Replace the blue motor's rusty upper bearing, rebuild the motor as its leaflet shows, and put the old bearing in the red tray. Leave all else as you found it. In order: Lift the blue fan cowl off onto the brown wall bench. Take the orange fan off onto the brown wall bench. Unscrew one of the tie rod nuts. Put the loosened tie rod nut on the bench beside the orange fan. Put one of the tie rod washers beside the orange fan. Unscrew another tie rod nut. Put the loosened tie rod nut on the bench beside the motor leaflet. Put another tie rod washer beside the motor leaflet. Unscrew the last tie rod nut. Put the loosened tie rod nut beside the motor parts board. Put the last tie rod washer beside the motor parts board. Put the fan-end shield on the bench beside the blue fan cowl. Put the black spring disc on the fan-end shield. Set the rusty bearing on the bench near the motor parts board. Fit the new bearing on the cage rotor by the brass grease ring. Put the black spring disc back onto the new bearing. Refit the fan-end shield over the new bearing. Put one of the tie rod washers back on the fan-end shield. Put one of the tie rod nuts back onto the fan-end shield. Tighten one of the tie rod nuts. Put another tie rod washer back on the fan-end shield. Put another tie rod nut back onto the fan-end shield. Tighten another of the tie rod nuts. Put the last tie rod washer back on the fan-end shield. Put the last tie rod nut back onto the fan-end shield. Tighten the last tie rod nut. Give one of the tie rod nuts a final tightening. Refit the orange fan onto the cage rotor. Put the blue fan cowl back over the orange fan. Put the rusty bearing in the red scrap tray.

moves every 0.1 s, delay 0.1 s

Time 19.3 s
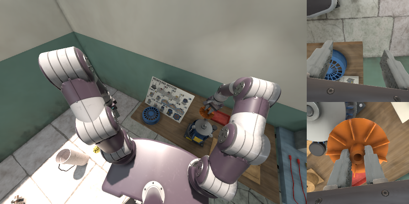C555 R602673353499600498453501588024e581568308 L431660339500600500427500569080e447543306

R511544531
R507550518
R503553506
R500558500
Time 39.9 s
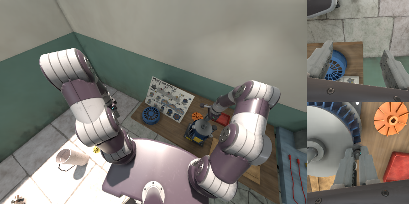C555 R602684340500600500512500599012e584569306 L431660339500600500427500569080e447543306

R500499499500442499500
R500499499500442499500
R500499499499441500500
R500499499499441500500
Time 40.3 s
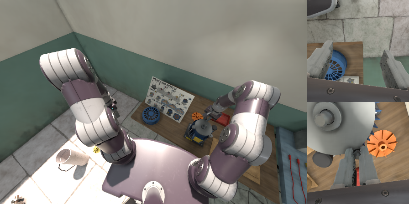C555 R602684340500600500432500573012e584569306 L431660339500600500427500569080e447543306

R500499499500441499500
R500499499500441499500
R500499499500441499500
R500499499500441499500
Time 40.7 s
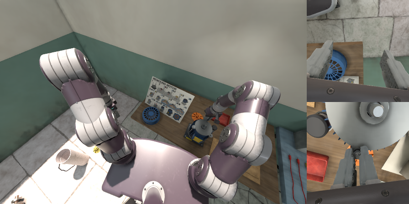C555 R602684340500600500400500494012e584569306 L431660339500600500427500569080e447543306

R500499499500442499500
R500499499500442499500
R500499499500442499500
R500499499500441500500
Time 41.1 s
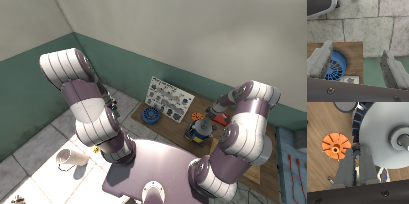C555 R602684340500600500440500420012e584569306 L431660339500600500427500569080e447543306

R500499499500441499500
R500499499500442499500
R500499499500441499500
R500499499500445500500
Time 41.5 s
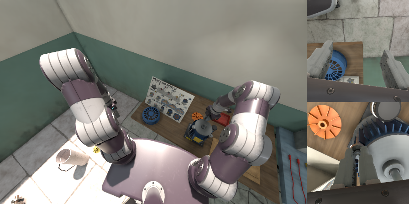C555 R602684340500600500523500403012e584569306 L431660339500600500427500569080e447543306

R500499499500465500500
hold
R500499499500498500500
hold
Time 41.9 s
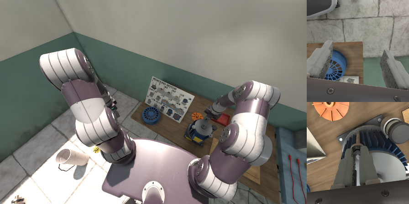C555 R602684340500600500569500427012e584569306 L431660339500600500427500569080e447543306

hold
R500499499500500500514
R500499499500500500509
hold
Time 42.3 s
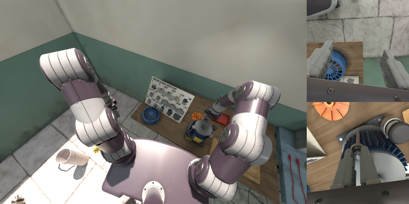C555 R602684340500600500569500428025e584569306 L431660339500600500427500569080e447543306

hold
R500499498500504500500
R500499498500525500500
R500500499500546500500
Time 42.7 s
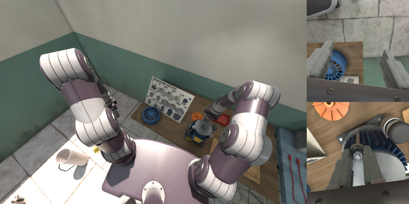C555 R602684340500600500567500426021e584569306 L431660339500600500427500569080e447543306

R499500499500556500500
R499499499500559500500
R500499499500559500500
R500499499500559500500
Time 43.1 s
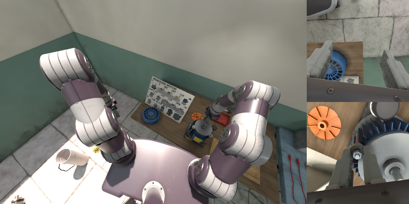C555 R602684340500600500498500400021e584569306 L431660339500600500427500569080e447543306

R500499499500559500500
R500499499500559500500
R500499499501558500500
R500499499501559500500
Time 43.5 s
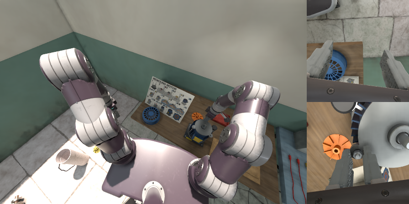C555 R602684340500600500422500438021e584569306 L431660339500600500427500569080e447543306

R500499499500559500500
R500500499500558501500
R500500499500558501500
R500499499500559500500
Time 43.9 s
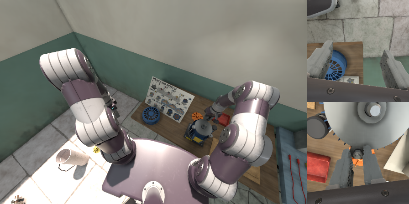C555 R602684340500600500402500520021e584569306 L431660339500600500427500569080e447543306

R500499499500559500500
R500499499501559500500
R500499499501558500500
R500499499500558500500
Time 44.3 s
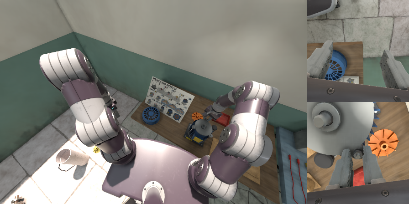C555 R602684340500600500453500588021e584569306 L431660339500600500427500569080e447543306

R500500499500559500500
R500500499501559500500
R500499499501558500500
R499499499501559500500
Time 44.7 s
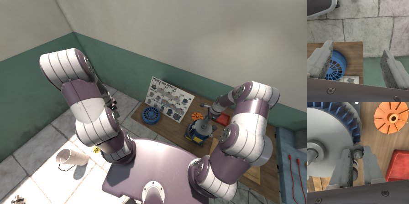C555 R602684340500600500536500593021e584569306 L431660339500600500427500569080e447543306

R499499499500559500500
R500499499500555500500
R500499499500534500500
R500499499501512500500
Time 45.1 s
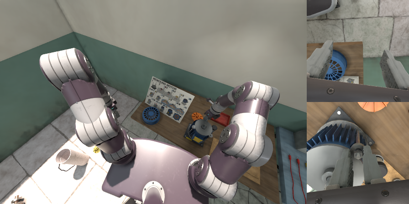C555 R602684340500600500594500533021e584569306 L431660339500600500427500569080e447543306

hold
hold
R500500499500500500479
hold
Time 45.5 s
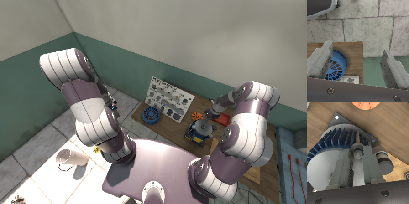C555 R602684340500600500597500523021e583569306 L431660339500600500427500569080e447543306

hold
hold
R500499499500496500500
R500499499500475500500
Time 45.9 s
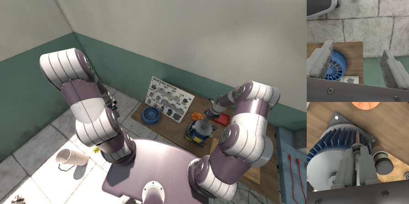C555 R602684340500600500597500524012e584569306 L431660339500600500427500569080e447543306

R500499499500454500500e502498503 Le500500499
R500499499500444500500
R500499499499441500500
R500499499500441499500
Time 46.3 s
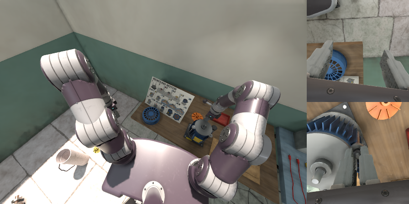C555 R602684340500600500562500579012e584569306 L431661339500600500427500569080e447544306

R500499499500441500500
R500499499500442500500
R500499499500442500500
R500499499500441499500
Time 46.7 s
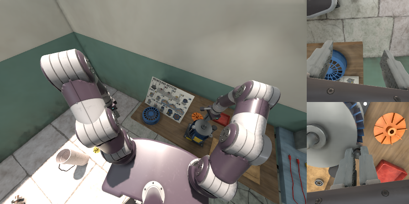C555 R602684340500600500479500598012e584569306 L431661339500600500427500569080e447544306

R500499499500441499500
R500499499500441500500
R500499498499441500500
R500499498500442499500
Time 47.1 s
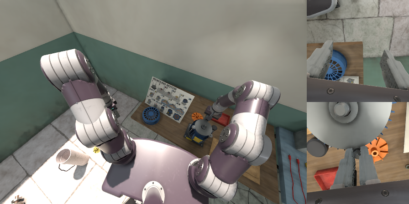C555 R602684340500600500412500547012e584569306 L431661339500600500427500569080e447544306

R500499498500441499500
R500499498499441499500
R500499498499441499500
R500499498500442500500
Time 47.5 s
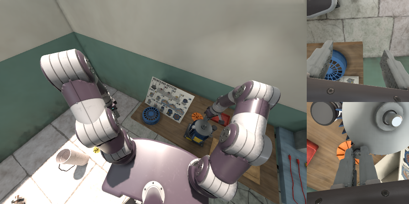C555 R602684340500600500407500463012e584569306 L431661339500600500427500569080e447544306

R500499498500441500500
R500499498500441499500
R500499499500441499500
R500499499500442499500
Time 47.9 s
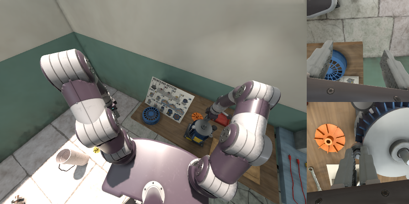C555 R602684340500600500469500405012e584569306 L431661339500600500427500569080e447544306

R500499499500442499500
R500499499500441499500
R500499499500445499500
R500499499500465500500
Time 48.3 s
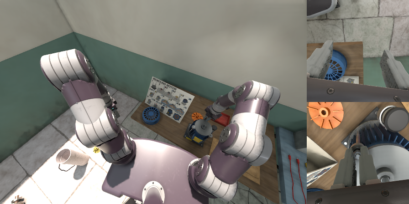C555 R602684340500600500552500415012e584569306 L431661339500600500427500569080e447544306

R500499499500487500500
hold
hold
R500499499500500500514
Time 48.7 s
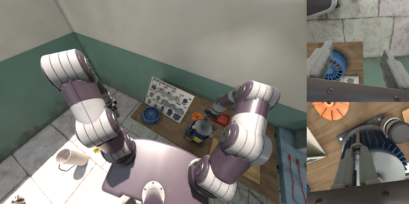C555 R602684340500600500569500427012e584569306 L431661339500600500427500569080e447544306

R500499499500500500509
hold
hold
R500500499500513500500
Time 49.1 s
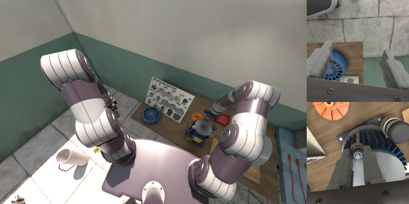C555 R602684340500600500569500427021e584569306 L431661339500600500427500569080e447544306

R500500499500536500500
R500499499500553500500
R500499499500559500500
R500499499500559500500
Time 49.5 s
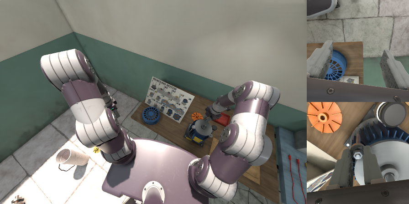C555 R602684340500600500520500402021e584569306 L431661339500600500427500569080e447544306

R500499499500559500500
R500499499500559500500
R500499499500558500500
R500499499500559500500
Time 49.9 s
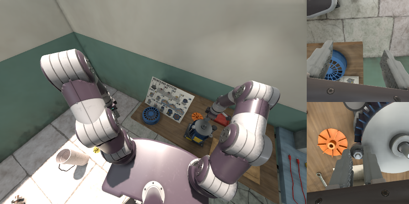C555 R602684340500600500437500422021e584569306 L431661339500600500427500569080e447544306

R500499499500559500500
R500499499501559500500
R500499499501559500500
R499500498500559500500
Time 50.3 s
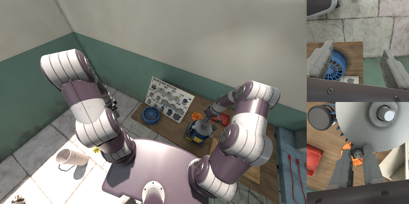C555 R602684340500600500400500498021e584569306 L431661339500600500427500569080e447544306

R499500498500559500500
R500499499500558500500
R500499499501559501500
R500499499501558501500
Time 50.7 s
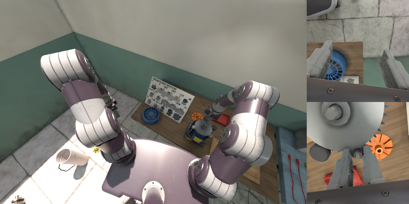C555 R602684340500600500434501575021e583569306 L431661339500600500427500569080e447544306

R500499499500558500500
R500499499500559500500
R500500499501559500500
R500500499501559500500
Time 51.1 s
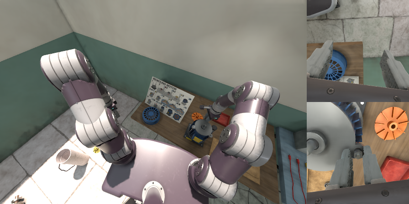C555 R602684340500600500515500599021e584569306 L431661339500600500427500569080e447544306

R500499499500559500500
R500499499500558500500
R500499499501558500500
R500499499501546500500
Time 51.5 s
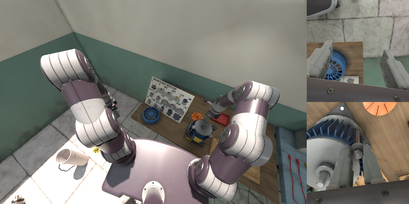C555 R602684340500600500585500552021e584569306 L431661339500600500427500569080e447544306

R500499499500523500500
R500499499500506500500
hold
hold
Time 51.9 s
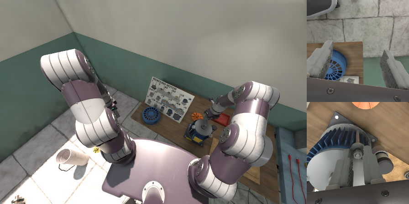C555 R602684340500600500597500523021e584569306 L431661339500600500427500569080e447544306

R500500499500499500479
hold
R500499499
hold
R500499499500487500500
